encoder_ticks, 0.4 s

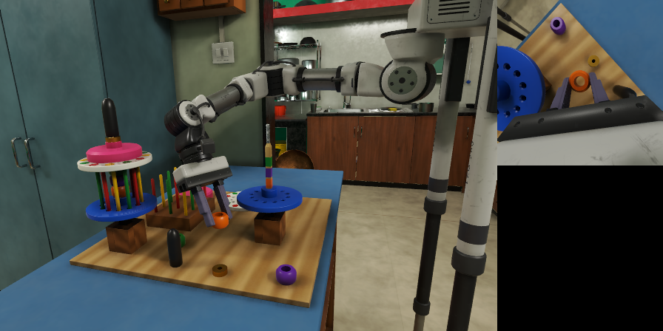R joints 19 93 -102 97 -60 71 -80, 613 301 904, -41 23 -88, 50 86 0, 34. Torso joints 684. Base. Camera 351 862 1172, 31 -92 -25, -95 -31 -4
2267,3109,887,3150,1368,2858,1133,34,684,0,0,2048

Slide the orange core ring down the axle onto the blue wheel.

2324,3193,970,3213,1448,2914,1163,0,685,0,0,2048
